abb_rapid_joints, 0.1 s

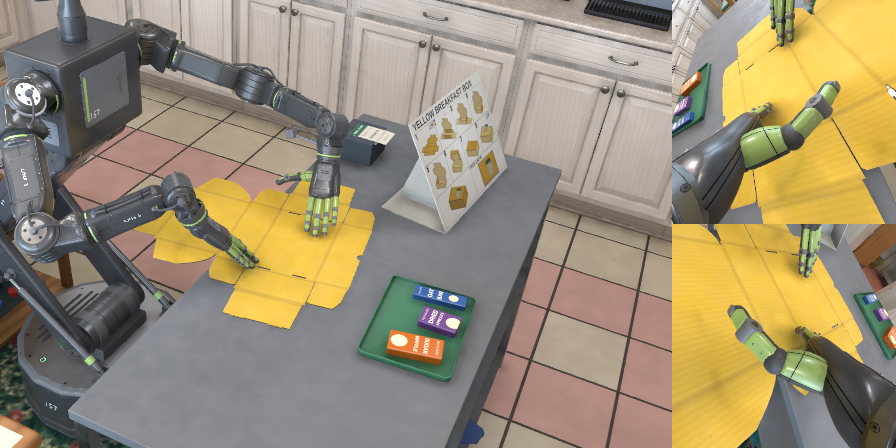R joints 46 36 -45 101 57 -84 3, 485 -157 830, -16 -14 -98, 73 65 -21, 92, tips 116 43 47, 27 144 97, 2 157 97, -17 144 99, -39 125 83. L joints 70 24 -63 51 84 -77 -51, 606 173 832, -8 20 -98, -31 93 21, 92, tips 116 -43 47, 27 -145 96, 4 -155 100, -18 -145 98, -38 -123 85. Torso joints 375. Base. Camera 1254 -1318 1946, -30 76 -58, 90 42 8
T_ROB_R: MoveAbsJ [45.9,36.5,-44.8,101.1,56.7,-84.0,3.0], vmax, fine, tool0;
T_ROB_R: g_MoveTo 92.3;
T_ROB_R: Set_thumb [115.8,43.1,47.3];
T_ROB_R: Set_index [26.8,143.6,96.6];
T_ROB_R: Set_middle [2.2,157.3,97.1];
T_ROB_R: Set_ring [-17.3,143.9,99.2];
T_ROB_R: Set_little [-38.8,124.7,83.3];
T_ROB_L: MoveAbsJ [70.5,23.6,-63.1,50.6,83.7,-77.0,-50.8], vmax, fine, tool0;
T_ROB_L: g_MoveTo 91.9;
T_ROB_L: Set_thumb [115.8,-43.0,47.0];
T_ROB_L: Set_index [26.7,-144.8,95.6];
T_ROB_L: Set_middle [4.0,-155.0,99.8];
T_ROB_L: Set_ring [-18.1,-145.0,97.5];
T_ROB_L: Set_little [-38.1,-123.2,84.7];
Set_torso [375.0];
Set_base [0.0,0.0,0.0];

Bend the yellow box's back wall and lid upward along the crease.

T_ROB_R: MoveAbsJ [43.3,38.0,-45.4,107.0,55.6,-86.7,8.6], vmax, fine, tool0;
T_ROB_R: g_MoveTo 77.2;
T_ROB_R: Set_thumb [115.8,42.8,47.9];
T_ROB_R: Set_index [26.8,143.4,96.8];
T_ROB_R: Set_middle [7.7,144.8,111.1];
T_ROB_R: Set_ring [-18.3,148.9,93.2];
T_ROB_R: Set_little [-38.8,125.3,82.4];
T_ROB_L: MoveAbsJ [69.5,24.7,-64.1,54.0,83.0,-78.8,-49.6], vmax, fine, tool0;
T_ROB_L: g_MoveTo 76.8;
T_ROB_L: Set_thumb [115.8,-43.1,47.0];
T_ROB_L: Set_index [26.8,-146.4,93.4];
T_ROB_L: Set_middle [6.7,-142.9,112.5];
T_ROB_L: Set_ring [-18.2,-144.6,97.3];
Set_base [-0.1,0.0,0.0];
